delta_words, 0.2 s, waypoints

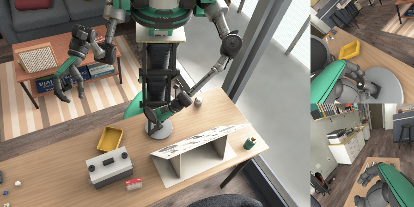R -248 613 473, 34 66 -68, -89 -1 -45, 27, tips 15 26 125, 24 67 126, 7 68 126, -10 40 66, -21 39 59. L 69 1028 650, 0 100 1, 99 0 14, 16, tips 16 -31 124, 24 -63 125, 5 -62 124, -10 -43 56, -22 -42 51. Base. Camera 1109, 4 80 60, 100 -4 0

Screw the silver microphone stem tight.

R left 2 down 1 near 1 tipaway 0 open 1t500500500m500501500r500500500l500500500 L left 1 down 2 cw 14 close 15t501477492i498510496m500510496r500501501l500500500 B500500500
